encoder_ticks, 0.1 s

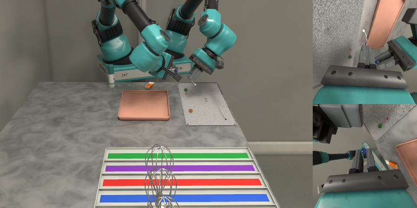R joints -1 52 69 36 90 -26, 650 -124 105, -44 77 -46, 13 -45 -88, 13. L joints -19 55 70 25 51 -8, 714 -70 88, -2 -64 -77, -22 -75 63, 0. Camera 1882 -697 559, -84 35 -41, 38 93 1
2033,2642,2833,2452,3075,1747,13,1826,2678,2846,2329,2631,1955,0

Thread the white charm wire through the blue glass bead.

2033,2642,2833,2452,3076,1747,0,1846,2688,2819,2453,2641,1902,0
